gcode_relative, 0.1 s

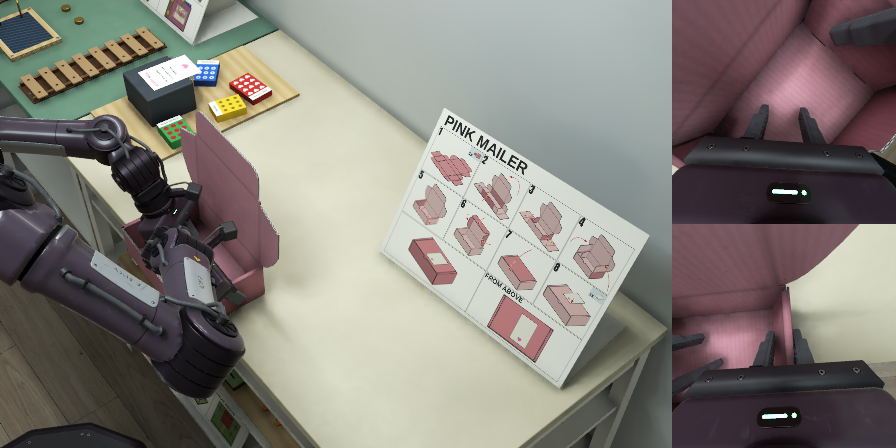R 428 -126 837, 51 0 -86, -5 -100 -3, 25. L 424 7 817, 21 -33 -92, -84 -54 0, 43. Base. Camera -63 -1048 2090, 43 54 -73, 78 -62 0

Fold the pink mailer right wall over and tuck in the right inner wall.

T1 G91 G1 X0.9 Y-0.6 Z1.9 A0.0 B0.0 C0.0 S0.0
T2 G91 G1 X0.0 Y0.0 Z0.0 A0.0 B0.0 C0.0 S43.5
M100 (base) 0.1 0.0 0.0
